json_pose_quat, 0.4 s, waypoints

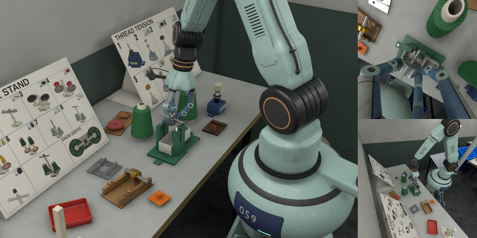R -31 -383 123, 16 0 -99, -96 -21 -16, 28, tips 0 -45 147, 7 8 147, -7 7 147. Base. Camera 806 410 808, -63 -58 -52, -69 72 3
{"arm": {"position": [-0.031, -0.383, 0.123], "rotation": [0.052, -0.776, 0.626, -0.062], "gripper": 0.028, "thumb": [0.000, -0.045, 0.147], "index": [0.007, 0.008, 0.147], "middle": [-0.007, 0.007, 0.147]}, "base": [0.000, 0.000, 0.000]}

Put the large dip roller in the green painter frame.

{"arm": {"position": [-0.027, -0.381, 0.123], "rotation": [0.047, -0.778, 0.624, -0.066], "gripper": 0.013, "thumb": [0.000, -0.027, 0.143], "index": [0.002, 0.000, 0.143], "middle": [-0.001, -0.006, 0.141]}}
